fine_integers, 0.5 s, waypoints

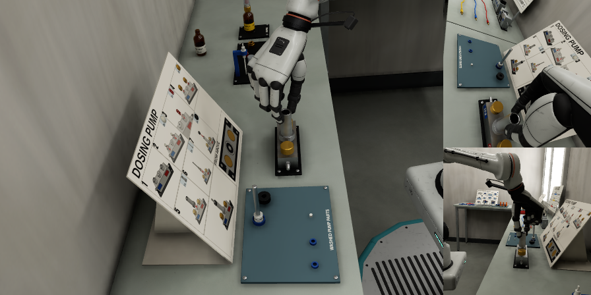R 490 -136 125, 1 -1 -100, 77 64 0, 12, tips 21 40 177, 23 84 179, 9 64 99, -14 59 88, -31 58 79. Camera 636 726 793, 1 -76 -65, -99 10 -14
49002,-13608,12503,13262,28301,-66,1232,2072,4034,17716,2277,8427,17896,940,6364,9909,-1412,5877,8757,-3097,5840,7916

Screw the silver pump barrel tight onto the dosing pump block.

48900,-13517,12540,13295,28305,-75,987,277,4395,17691,3894,8196,17915,940,6353,9819,-1429,5866,8679,-3056,5844,7921
